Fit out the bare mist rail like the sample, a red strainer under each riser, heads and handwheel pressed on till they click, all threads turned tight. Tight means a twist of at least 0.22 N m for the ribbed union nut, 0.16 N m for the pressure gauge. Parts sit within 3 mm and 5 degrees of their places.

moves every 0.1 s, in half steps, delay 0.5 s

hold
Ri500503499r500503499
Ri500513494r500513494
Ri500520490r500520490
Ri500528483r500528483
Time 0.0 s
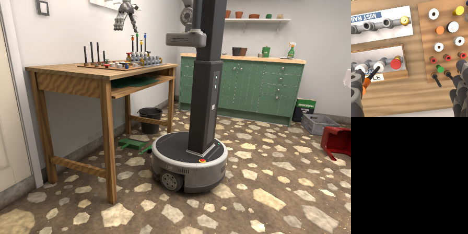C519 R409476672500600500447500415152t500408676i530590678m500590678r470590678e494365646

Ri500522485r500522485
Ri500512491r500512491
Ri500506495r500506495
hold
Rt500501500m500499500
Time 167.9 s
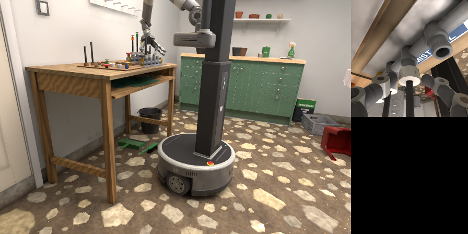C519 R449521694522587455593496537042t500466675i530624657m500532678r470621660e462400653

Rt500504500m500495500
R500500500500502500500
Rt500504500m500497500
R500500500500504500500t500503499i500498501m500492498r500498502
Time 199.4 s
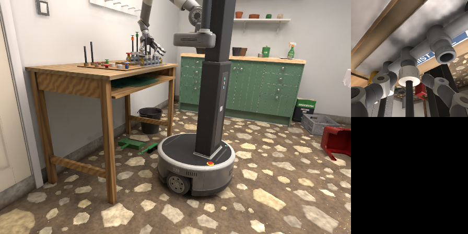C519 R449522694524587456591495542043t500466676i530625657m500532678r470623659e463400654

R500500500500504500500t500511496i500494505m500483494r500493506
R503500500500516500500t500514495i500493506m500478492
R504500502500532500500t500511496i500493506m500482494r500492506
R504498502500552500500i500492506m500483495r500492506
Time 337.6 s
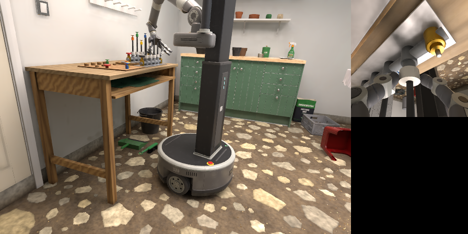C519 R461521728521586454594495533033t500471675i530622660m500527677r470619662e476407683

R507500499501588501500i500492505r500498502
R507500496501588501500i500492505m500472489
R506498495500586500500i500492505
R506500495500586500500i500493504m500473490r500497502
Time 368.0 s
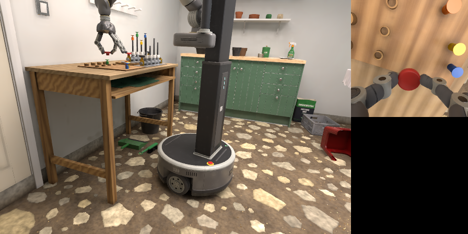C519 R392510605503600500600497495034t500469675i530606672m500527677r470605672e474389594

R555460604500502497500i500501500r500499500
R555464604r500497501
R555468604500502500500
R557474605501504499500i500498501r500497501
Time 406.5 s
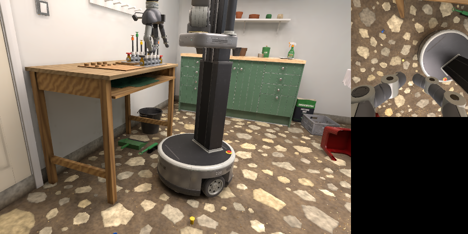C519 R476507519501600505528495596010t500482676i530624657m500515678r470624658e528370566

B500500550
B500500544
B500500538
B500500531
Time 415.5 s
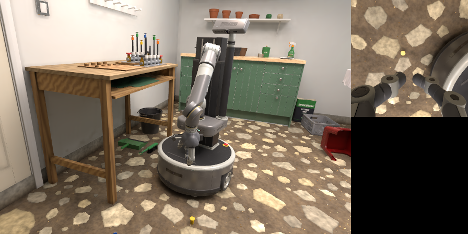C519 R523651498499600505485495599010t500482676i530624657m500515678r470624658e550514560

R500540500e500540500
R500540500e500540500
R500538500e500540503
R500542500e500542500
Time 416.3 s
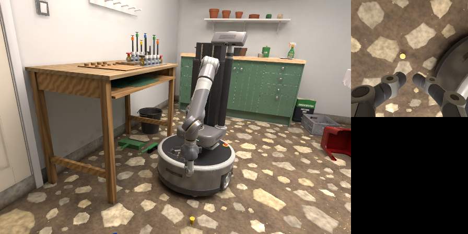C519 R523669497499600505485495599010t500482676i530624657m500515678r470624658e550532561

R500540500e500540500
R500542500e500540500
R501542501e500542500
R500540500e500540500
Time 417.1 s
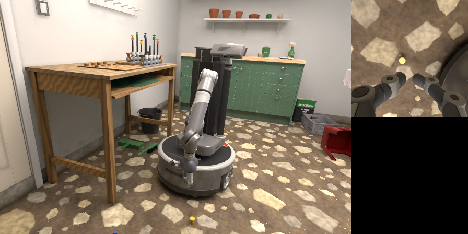C519 R523687497499600505485495599010t500482676i530624657m500515678r470624658e550550560

R500524500e500532508
R500518500e500522506
R500510500e500512500
R500504500
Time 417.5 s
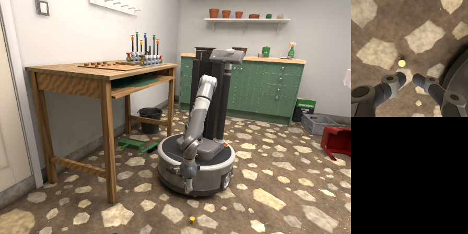C519 R523695497499600505485495599010t500482676i530624657m500515678r470624658e550559561

hold
hold
R501504499t500499500m500501500
R509522497t500491500m500510500
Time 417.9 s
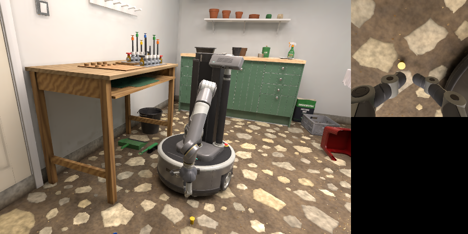C519 R523700498499600505485495599010t500482676i530624657m500515678r470624658e549564562

R519542496t500485500m500516500
R527558494t500486500
R530564491
R530568491
R529570493
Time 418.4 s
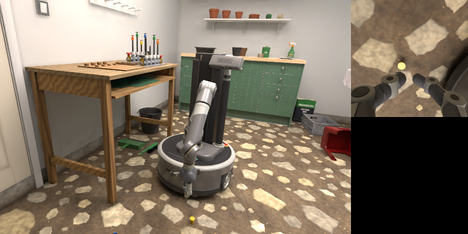C519 R523701497499600505485495599012t500481676i530624657m500516678r470624658e550565560

R524572494
R519570496
R510560499
R504548499
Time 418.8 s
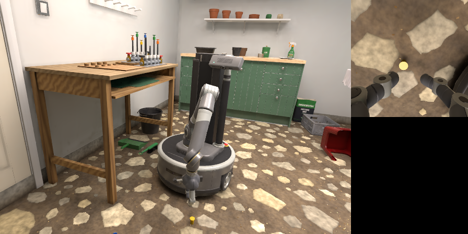C519 R529714496499600505485495599040t500467676i530624657m500531678r470624658e554571551

R501526499
hold
hold
hold
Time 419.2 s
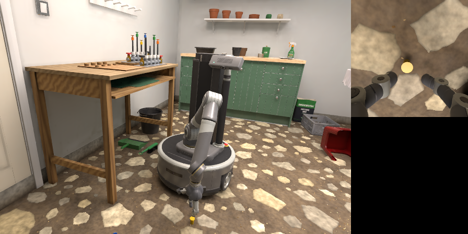C519 R534730495499600505485495599042t500466676i530624657m500532678r470624658e556579540

R500514500
R501530499
R501542499
R501546501
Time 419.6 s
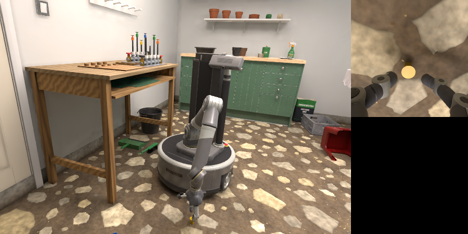C519 R534735494499600505485495599042t500466676i530624657m500532678r470624658e556581538

R500538503
R500526500
R500514500
hold
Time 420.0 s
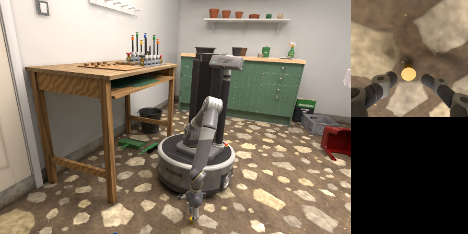C519 R535739494499600505485495599042t500466676i530624657m500532678r470624658e555585535

hold
Rt500504500m500496500
Rt500512500m500488500
Rt500512500m500488500
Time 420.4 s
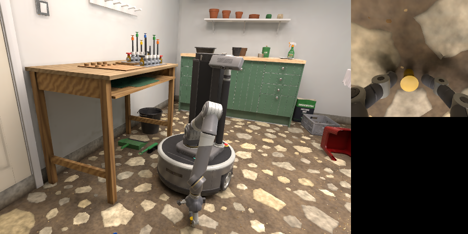C519 R535747494499600505485495599042t500466676i530624657m500532678r470624658e554589531

Rt500512500m500488500
Rt500504499i500499501m500494498r500500499
Rt500501500i500501500m500499500r500501499
Rt500505498i500498502m500491497r500500499
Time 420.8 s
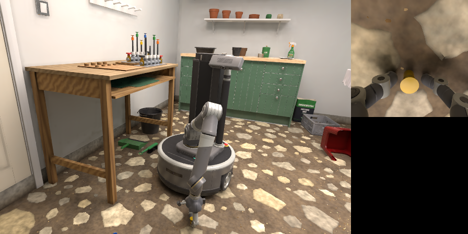C519 R535747494499600505485495599035t500470676i530624657m500528678r470624658e554589531

Rt500512496i500494505m500482493r500498501
R500496500t500516494i500493506m500476490r500494505
R500480500i500492506m500478490r500493505
R500456500i500492506m500477490r500495504
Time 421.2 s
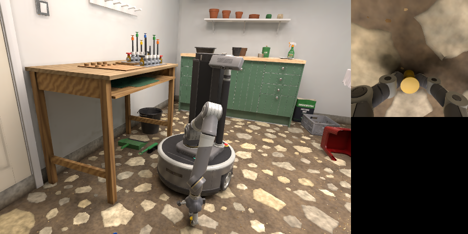C519 R535747494499600505485495599019t500478676i530624657m500519678r470621660e554589531

R497426500i500492506r500496503e504452545
R491402503i500492505r500499501e500440562
R483388505501502501500i500492505e497436573
R474386510501506501500i500492505r500499500e493440578
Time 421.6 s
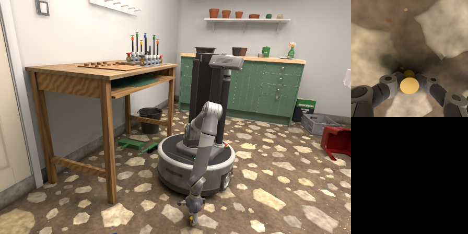C519 R535745494499600505485495599015t500479675i530618662m500518678r470614666e555588532

R463386513501508499500i500492505r500499500
R453390514501510499500i500492505r500499501
R446394518503510500500i500493503r500495503
R440396520501510501500
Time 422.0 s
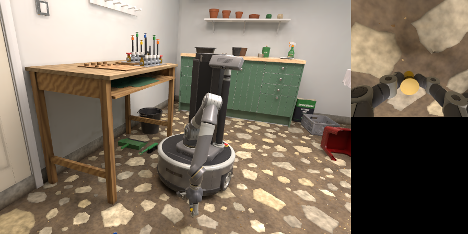C519 R533725495499600504485496599015t500479675i530608669m500517678r470609670e555575545

R435398522501510501500i500497501r500498501
R433400521503510500500i500498501r500498501
R433404521503508500500
R437410520
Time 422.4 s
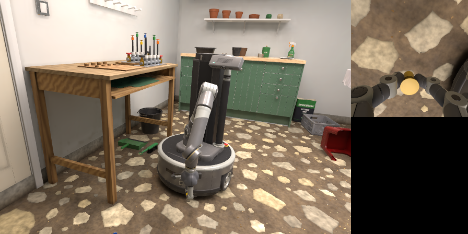C519 R523700498500600504492496600015t500479675i530599675m500517678r470607671e550564562

R450430516501502501500t500515494r500498501
R464454511
R483478505
R494494500t500512495m500481492r500498501
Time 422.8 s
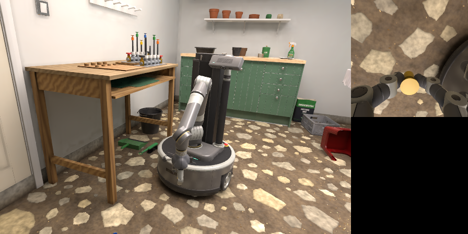C519 R509678503500600504499496600015t500479675i530595676m500517678r470603673e543557577

Rt500508498i500499500m500488496r500497501
Rt500506498m500490497
Rr500498501
Rr500497501
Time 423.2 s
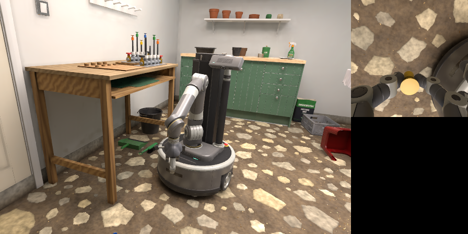C519 R501667506500600504500496600014t500479675i530595676m500517678r470601674e540556583

hold
R501502499
hold
R501500501
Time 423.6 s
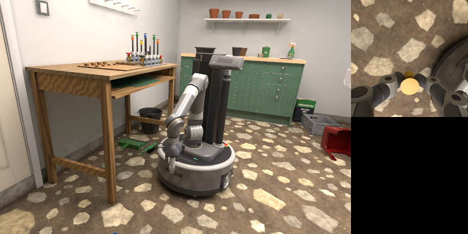C519 R501667506500600505500495600016t500479676i530594676m500518678r470598675e540556583

hold
hold
R500498500
R500494500e500494497
R500488500e500486497
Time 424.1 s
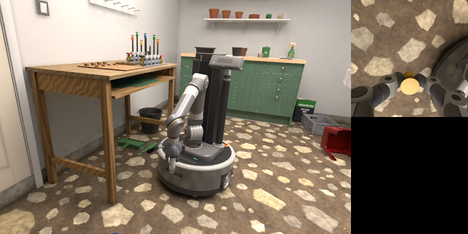C519 R501667506500600505500495600016t500479676i530594676m500518678r470595676e540556583

R500482500e500480497
R500476500e501476499
R500468500e501470499
R500462500e500464500
R500458500e499460501
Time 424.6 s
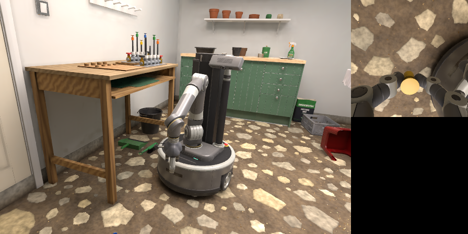C519 R501666506500600505500495600016t500479676i530594676m500518678r470595676e540554583

R500452500e497458503
R497450500e498458504
R500456500e500460500
R500460500e500460500
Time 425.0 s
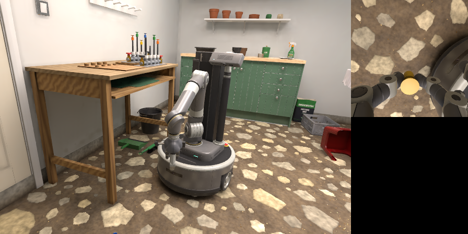C519 R501660506500600505500495600016t500479676i530594676m500518678r470595676e540548583

R500460500e499460499
R500460500e501460499
R500460500e501460499
R500460500e500460500
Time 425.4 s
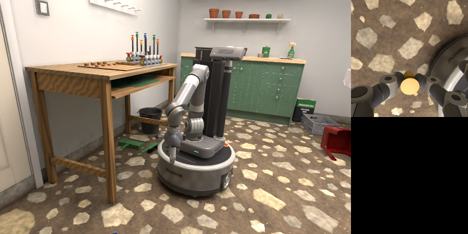C519 R501649506499600505500495600016t500479676i530594676m500518678r470595676e540538584

R500460500e499460499
R500460500e500460500
R500460500e500460500
R500458500e500460500
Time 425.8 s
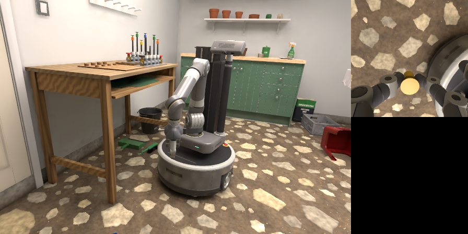C519 R501641506500600505500495600016t500479676i530594676m500518678r470595676e540529584

R500460500e500460500
R500462500e500460500
R500462500e500460497
R500458500e500458500
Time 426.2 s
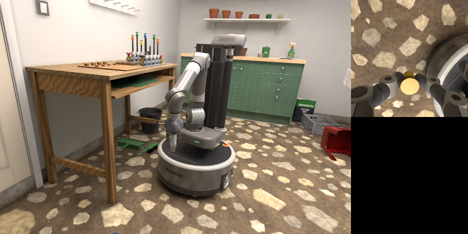C519 R501631506500600505500495600016t500479676i530594676m500518678r470595676e540520584

R500458500e500458500
R500460500e500460500
R500462500e501460499
R500458500e500460500
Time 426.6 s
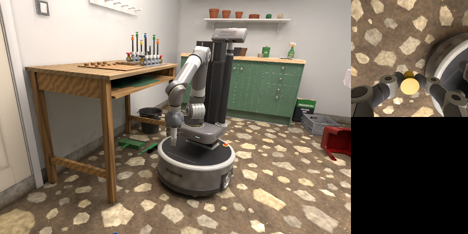C519 R501623506500600505500495600016t500479676i530594676m500518678r470595676e540511584

R500458500e500460500
R500460500e500460500
R500460500e500460500
R499460501e500460500
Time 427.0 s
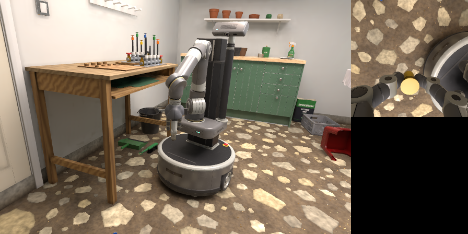C519 R501614506500600505500495600016t500479676i530594676m500518678r470595676e540502584

R500460500e500460500
R500462500e499460499
R500460500e499460499
R500460500e500460500
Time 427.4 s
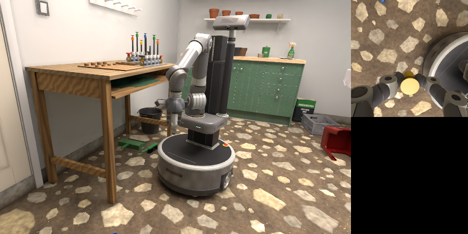C519 R501604506500600505500495600016t500479676i530594676m500518678r470595676e540493584

R500460500e500460500
R500458500e500460500
R500460500e500460500
R500460500e501460499
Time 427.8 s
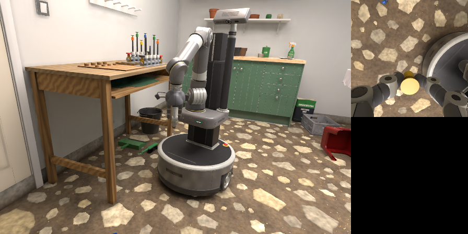C519 R501596506500600505500495600016t500479676i530594676m500518678r470595676e540484584

R500460500e500460500
R500460500e500460500
R499460501e500460500
R501460501e500460500
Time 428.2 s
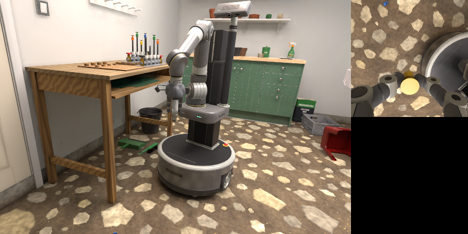C519 R501586506500600505500495600016t500479676i530594676m500518678r470595676e540475584

R500462500e500460497
R500468500e500460494
R500474500e502464493
R500480500e502474496
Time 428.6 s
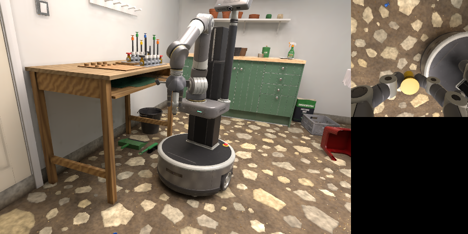C519 R501578506500600505500495600016t500479676i530594676m500518678r470595676e540466584

R500486500e500486500
hold
hold
hold
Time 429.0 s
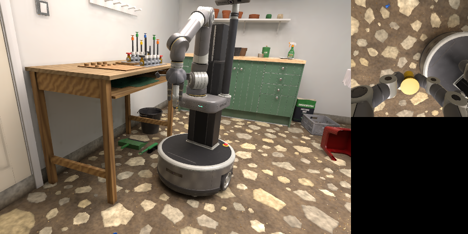C519 R501570506500600505500495600016t500479676i530594676m500518678r470595676e540458583

R500496500
R500492500e500492500
R500484500e499484499
R500478500e500478497
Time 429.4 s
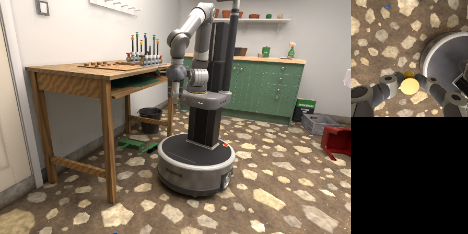C519 R501568506500600505500495600016t500479676i530594676m500518678r470595676e540456583

R500472500e501472499
R500466500e500466500
R499460501e500462500
R500454500e499460501
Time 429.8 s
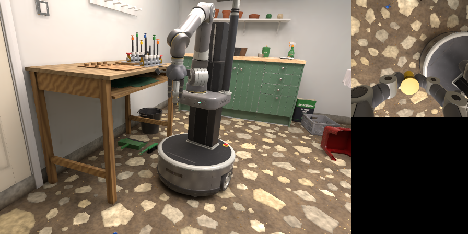C519 R501566506500600505500495600016t500479676i530594676m500518678r470595676e540454583

R500450500e498458504
R500452500e500458503
R500456500e499458501
R500456500e499460501
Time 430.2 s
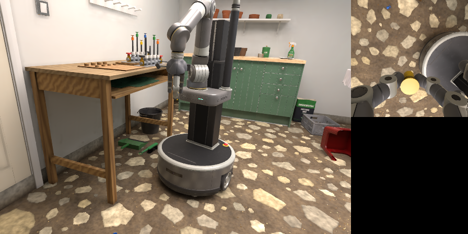C519 R501558506500600505500495600016t500479676i530594676m500518678r470595676e540447583

R500460500e500460500
R500462500e500460497
R500460500e500460497
R500458500e500460500
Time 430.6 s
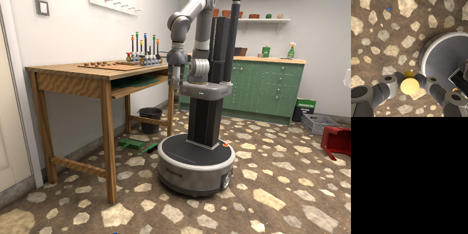C519 R501548506499600505500495600016t500479676i530594676m500518678r470595676e540438584

R500460500e500460500
R500458500e500460500
R500460500e500460500
R500462500e499460499
